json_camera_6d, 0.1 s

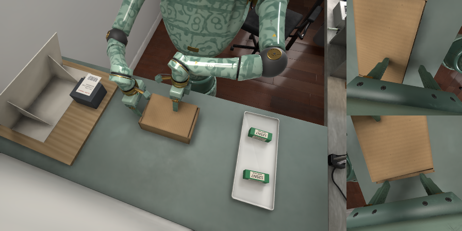R -136 -44 835, 24 48 84, -33 86 -40, 80. L 25 -64 827, -1 55 83, 33 -79 52, 80. Base. Camera 820, -4 -43 -90
{"right": {"position": [-0.136, -0.044, 0.835], "rotation": [0.913, 0.181, -0.367, -0.329, 0.857, -0.397], "gripper": 0.080}, "left": {"position": [0.025, -0.064, 0.827], "rotation": [-0.944, -0.281, 0.174, 0.330, -0.786, 0.523], "gripper": 0.080}, "base": [0.000, 0.000, 0.000]}

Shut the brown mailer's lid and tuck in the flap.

{"right": {"position": [-0.136, -0.041, 0.840], "rotation": [0.914, 0.185, -0.360, -0.331, 0.854, -0.402], "gripper": 0.080}, "left": {"position": [0.025, -0.060, 0.837], "rotation": [-0.944, -0.280, 0.175, 0.330, -0.788, 0.520], "gripper": 0.080}, "base": [0.000, 0.000, 0.000]}
